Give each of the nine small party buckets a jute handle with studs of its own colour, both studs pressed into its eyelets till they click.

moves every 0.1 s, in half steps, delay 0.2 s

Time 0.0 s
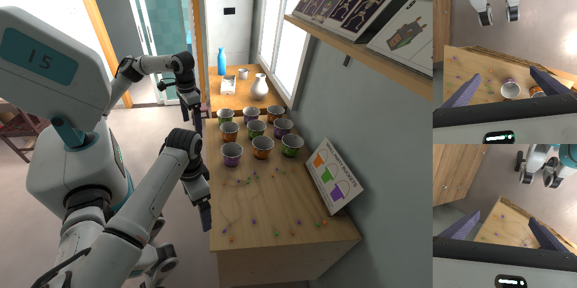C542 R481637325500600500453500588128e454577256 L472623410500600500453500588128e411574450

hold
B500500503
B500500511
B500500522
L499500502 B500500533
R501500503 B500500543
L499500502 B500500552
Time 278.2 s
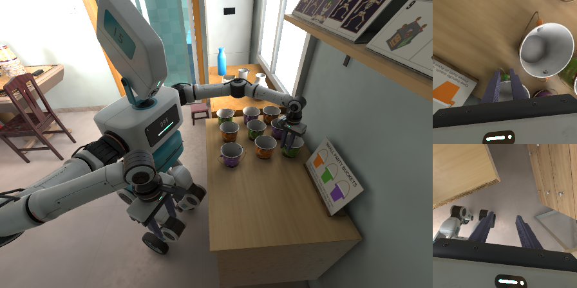C542 R457647318501600500456500410058e386592295 L586681436500600500430500572024e525613480

L447396514500470500500
L427388522500464500511
L408404532501462503500e471454575
L390430538501462503508
L373462549501462503500
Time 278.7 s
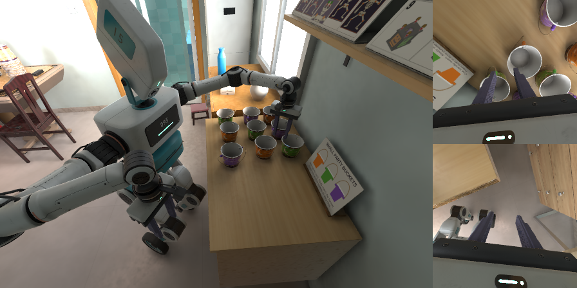C542 R457647318501600500456500410058e386592295 L573657439501600500415501553046e521602492

L361484554501464503505
L363496555500468504500
L375500550500472504500
L408502539500480504500e465512552
L442502523500488504500e478504529
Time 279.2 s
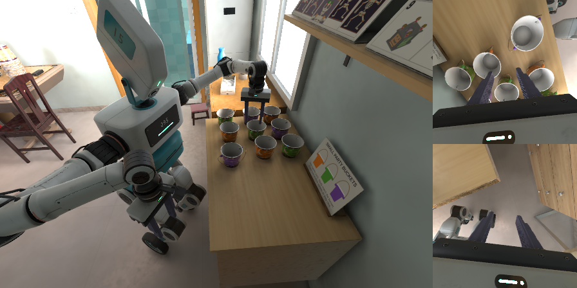C542 R457647318501600500456500410058e386592295 L539646452502600500402502521059e510600518

L472502510
hold
hold
L500500500
hold
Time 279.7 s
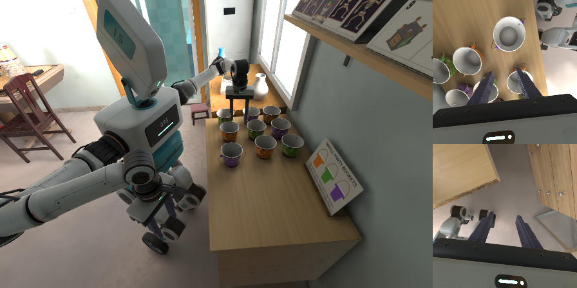C542 R457647318501600500456500410058e386592295 L525646457501600500401501510059e504602526

hold
hold
hold
hold
hold
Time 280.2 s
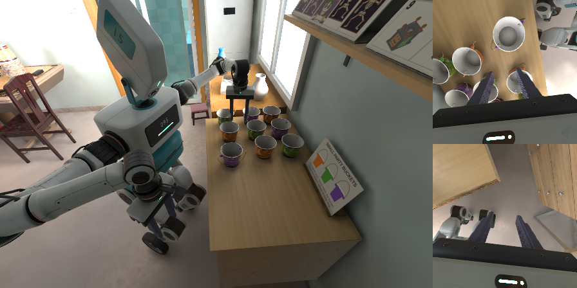C542 R457647318501600500456500410058e386592295 L525646457500600500401500511059e504602526

hold
hold
hold
hold
hold
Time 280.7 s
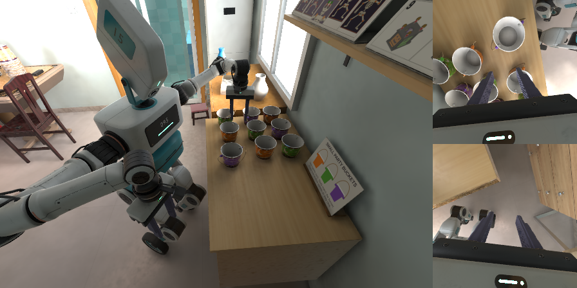C542 R457647318501600500456500410058e386592295 L525646457500600500401500511059e504602526

done
